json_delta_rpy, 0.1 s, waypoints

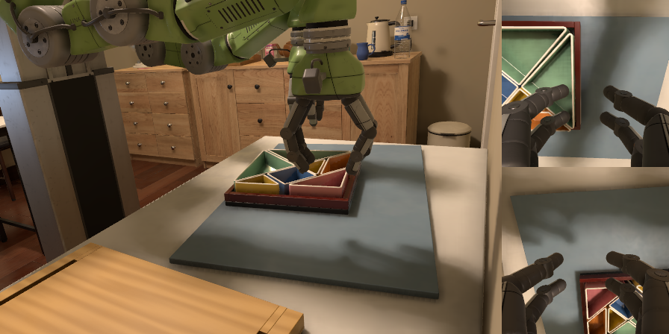R 670 -148 130, -1 0 -100, -99 -15 1, 50, tips 18 -33 146, 18 33 147, -18 33 147, -18 -33 147. L 520 133 123, 0 -2 -100, -17 99 -2, 40, tips 19 28 147, 18 -27 146, -18 -27 147, -18 27 147. Base. Camera 858 -658 318, -50 80 -33, 86 50 -9

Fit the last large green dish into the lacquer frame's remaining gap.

{"right": {"position": {"x": -0.4, "y": -0.6, "z": 0.2}, "thumb": {"thumb_x": 0.0, "thumb_y": -0.1, "thumb_z": 0.0}, "index": {"index_x": 0.0, "index_y": 0.1, "index_z": -0.1}, "middle": {"middle_x": 0.0, "middle_y": 0.1, "middle_z": -0.1}, "ring": {"ring_x": 0.0, "ring_y": -0.1, "ring_z": -0.1}}, "left": {"position": {"x": -10.5, "y": 35.1, "z": 12.8}, "rotation": {"roll": 1.0, "pitch": -0.4, "yaw": 0.0}, "grip": 0.48, "thumb": {"thumb_x": 0.0, "thumb_y": 9.6, "thumb_z": -0.1}, "index": {"index_x": 0.0, "index_y": -10.8, "index_z": -0.1}, "middle": {"middle_x": 0.0, "middle_y": -10.6, "middle_z": -0.1}, "ring": {"ring_x": 0.0, "ring_y": 10.8, "ring_z": -0.1}}, "base": {"forward": -0.1, "left": 0.0, "turn_left": 0.0}}
